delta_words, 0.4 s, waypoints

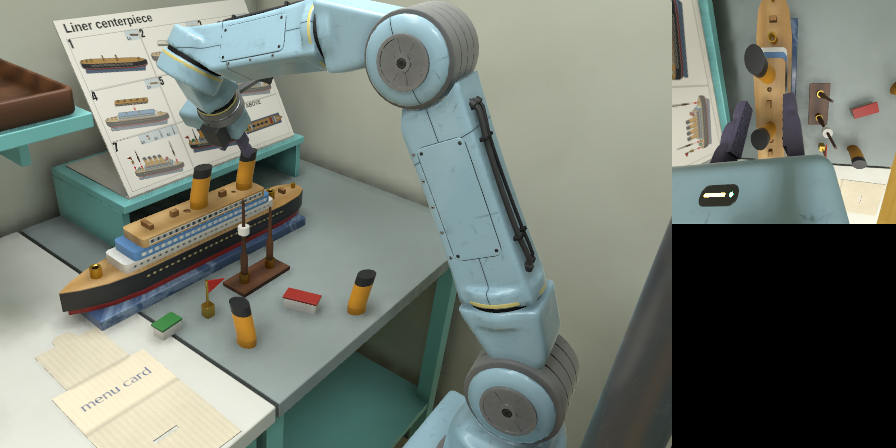R -126 369 880, 26 84 48, 88 0 -47, 37. Camera 571, 3 49 87, 100 -6 0

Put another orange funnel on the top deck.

R right 20 near 80 tipnear 1 ccw 26
